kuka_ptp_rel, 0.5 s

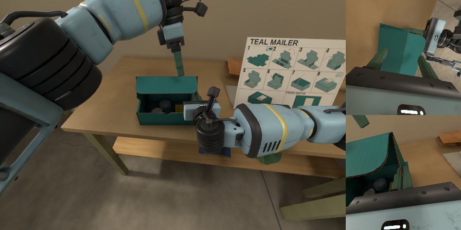R joints 117 30 -104 118 -2 -86 100, 613 -88 117, 98 4 -20, 4 -100 3, 2. L joints 136 -9 -73 27 96 -105 -49, 627 -23 230, -12 -21 -97, -99 0 12, 79. Torso joints 297. Base. Head 0 48. Camera 226 0 436, 67 0 -74, 0 -100 0

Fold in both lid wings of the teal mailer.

R: PTP_REL {A1 -0.04, A2 0.30, A3 -0.02, A4 0.18, A5 0.18, A6 0.78, A7 -0.05}
R: GRIP(19.1)
L: PTP_REL {A1 -4.98, A2 4.59, A3 -2.77, A4 12.12, A5 1.83, A6 4.21, A7 6.70}
L: GRIP(75.8)
SET_torso({t1 1.9})
